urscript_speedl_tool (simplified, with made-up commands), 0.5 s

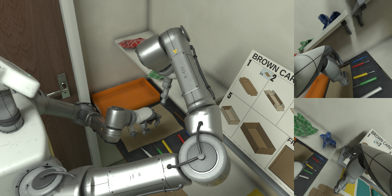R 98 610 758, 0 100 0, 86 0 51, 104, tips 9 -10 133, 25 112 135, 7 113 135, -11 113 131. L 20 907 891, 26 94 21, -73 34 -59, 12, tips 16 -31 122, 18 -71 124, 7 -47 81, -11 -43 71. Base. Camera 1108, 0 64 77, 100 1 0

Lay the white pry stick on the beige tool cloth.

right: speedl(in_tool([0.000, 0.000, 0.000, 0.00, 0.00, 0.00]), a=5)
right: rq_move(0)
right: set_thumb([0.000, 0.000, 0.000])
right: set_index([0.000, 0.000, 0.000])
right: set_middle([0.000, 0.000, 0.000])
right: set_ring([0.000, 0.000, 0.000])
left: speedl(in_tool([0.012, 0.050, 0.126, -0.30, -0.01, -0.03]), a=5)
left: rq_move(224)
left: set_thumb([0.000, 0.000, 0.000])
left: set_index([0.000, 0.000, 0.000])
left: set_middle([0.000, 0.000, 0.000])
left: set_ring([0.000, 0.000, 0.000])
set_base([0.000, 0.000, 0.000])
